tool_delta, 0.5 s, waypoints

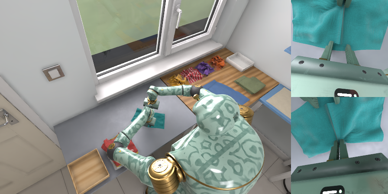R 85 1034 649, -5 98 -19, -96 1 27, 4. L 64 1033 546, 6 98 17, 94 0 -33, 36. Base. Camera 1049, 4 79 61, 100 -5 0

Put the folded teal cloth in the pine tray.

R499500503500500500496 L501500505500500501497 B500500500
